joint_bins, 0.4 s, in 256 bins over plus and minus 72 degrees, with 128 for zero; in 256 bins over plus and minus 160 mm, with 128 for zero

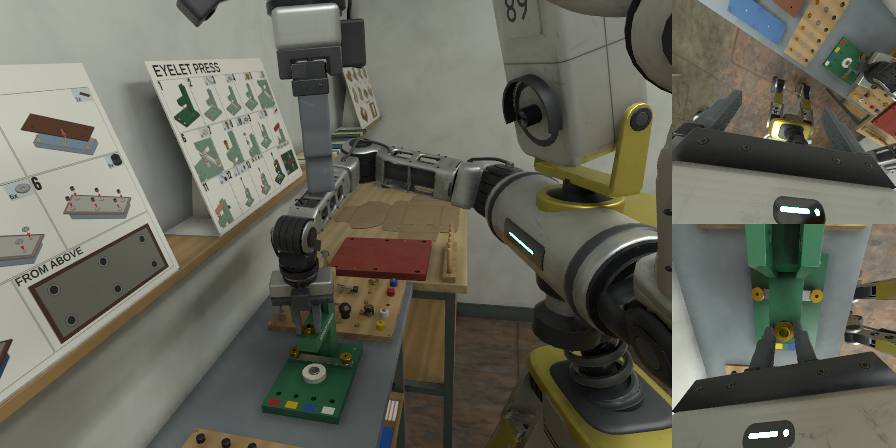R joints 102 36 -108 103 94 -86 159, 433 -172 960, -1 -17 -99, -100 6 0, 25. L joints 161 18 -131 70 -27 109 -143, 376 147 1347, 0 0 -100, 0 -100 0, 110. Torso joints 425. Base. Camera 369 530 1429, -1 -94 -35, -100 4 -8

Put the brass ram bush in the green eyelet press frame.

128 128 128 128 128 128 128 87 128 128 128 128 128 128 128 255 128 128 128 128
